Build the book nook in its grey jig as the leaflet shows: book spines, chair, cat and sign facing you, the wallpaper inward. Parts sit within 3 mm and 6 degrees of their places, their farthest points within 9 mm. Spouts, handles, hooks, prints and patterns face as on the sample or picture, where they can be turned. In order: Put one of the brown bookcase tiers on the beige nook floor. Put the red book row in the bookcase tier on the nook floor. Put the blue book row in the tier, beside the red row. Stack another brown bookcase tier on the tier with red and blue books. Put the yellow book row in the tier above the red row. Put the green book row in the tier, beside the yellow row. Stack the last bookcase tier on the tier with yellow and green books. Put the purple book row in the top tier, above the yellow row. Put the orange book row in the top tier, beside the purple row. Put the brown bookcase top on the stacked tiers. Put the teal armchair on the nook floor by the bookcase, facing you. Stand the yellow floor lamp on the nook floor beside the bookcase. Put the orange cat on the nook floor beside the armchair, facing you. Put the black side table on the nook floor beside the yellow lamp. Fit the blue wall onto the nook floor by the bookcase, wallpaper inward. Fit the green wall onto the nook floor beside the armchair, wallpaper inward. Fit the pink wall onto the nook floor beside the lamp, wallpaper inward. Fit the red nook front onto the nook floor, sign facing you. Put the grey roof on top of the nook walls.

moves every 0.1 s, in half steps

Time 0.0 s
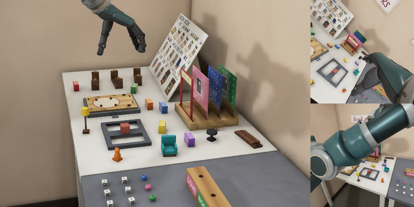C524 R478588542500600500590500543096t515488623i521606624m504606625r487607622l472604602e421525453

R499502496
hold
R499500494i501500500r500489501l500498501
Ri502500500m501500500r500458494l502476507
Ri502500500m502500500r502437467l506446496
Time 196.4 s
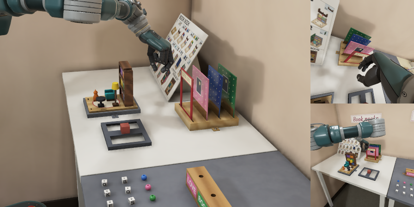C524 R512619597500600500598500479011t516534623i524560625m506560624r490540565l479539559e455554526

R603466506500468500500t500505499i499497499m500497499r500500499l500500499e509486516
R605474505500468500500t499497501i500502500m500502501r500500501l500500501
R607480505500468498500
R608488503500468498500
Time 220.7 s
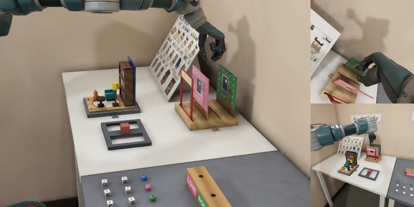C524 R555613604500600499597501526018t515530625i524563626m506563625r490540566l478539559e466552548

R582508481500502498500
R554510487
R528512494
R509506498
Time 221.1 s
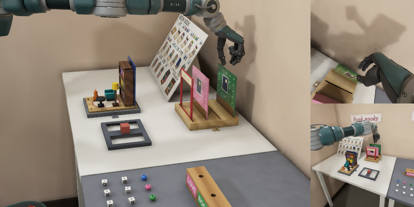C524 R569615601500600500597500525018t515530625i524563626m506563625r490540566l478539559e469558561

hold
hold
hold
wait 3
R491496502
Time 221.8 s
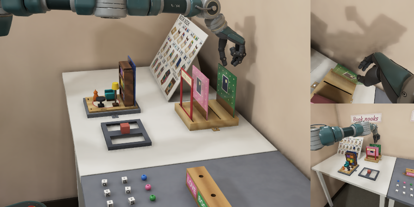C524 R570616601500600500597500525018t515530625i524563626m506563625r490540566l478539559e470558562

hold
hold
hold
R489508502500500498500
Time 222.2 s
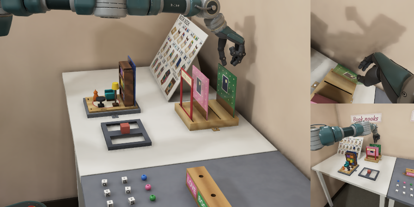C524 R569616601500600500597500525018t515530625i524563626m506563625r490540566l478539559e469558562

R485520503503500497500
R485532501e501512494
R489534502
R493530503
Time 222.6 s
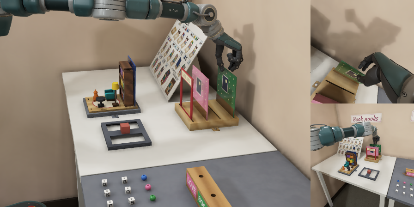C524 R568622601502600501597498525018t515530625i524563626m506563625r490540566l478539559e469559559

R494522501
R496510501
hold
hold
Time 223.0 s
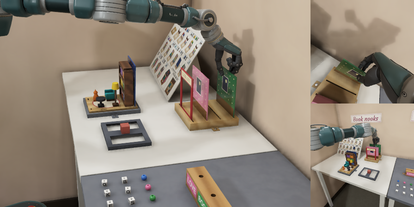C524 R568625602502600501597498525018t515530625i524563626m506563625r490540566l478539559e469561560

Rt500504500i500496500m500498500
Rt500506500i500494500m500495500
Rt500506500i500494500
Rt500506500i500494500m500495500
